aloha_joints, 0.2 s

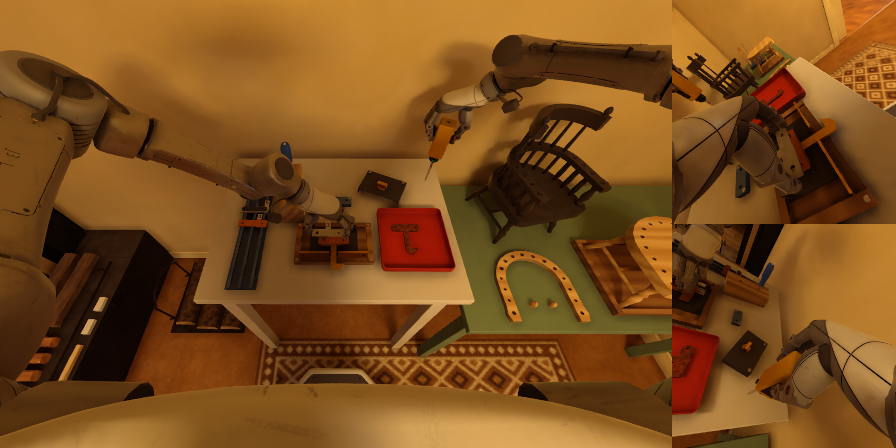R joints 81 63 -87 81 123 -45 -44, 739 -291 223, 3 -2 -100, 43 90 0, 36, tips 14 23 134, 25 75 136, 7 75 136, -11 75 131. L joints 83 42 -120 95 -26 13 97, 528 21 70, 0 -2 -100, 1 100 -2, 84, tips 10 -1 134, 26 -101 136, 7 -101 135, -11 -47 60. Torso joints 845. Base. Head 0 55. Camera 131 -2 681, 57 0 -82, 0 -100 0
[1.449, 0.732, -2.097, 1.660, -0.458, 0.219, 1.687, 0.81, 0.010, -0.001, 0.134, 0.026, -0.101, 0.136, 0.007, -0.101, 0.135, -0.011, -0.047, 0.060, 1.418, 1.095, -1.523, 1.413, 2.139, -0.778, -0.775, 0.34, 0.014, 0.023, 0.134, 0.025, 0.075, 0.136, 0.007, 0.075, 0.136, -0.011, 0.075, 0.131, 0.845, 0.000, 0.000, 0.000, 0.000, 0.959]

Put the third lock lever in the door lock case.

[1.431, 0.687, -2.094, 1.633, -0.452, 0.195, 1.689, 0.67, 0.010, -0.008, 0.135, 0.025, -0.098, 0.136, 0.007, -0.097, 0.135, -0.011, -0.046, 0.061, 1.421, 1.097, -1.524, 1.417, 2.137, -0.777, -0.772, 0.20, 0.018, 0.062, 0.120, 0.023, 0.052, 0.128, 0.006, 0.063, 0.131, -0.011, 0.070, 0.130, 0.845, 0.000, 0.000, 0.000, 0.000, 0.958]
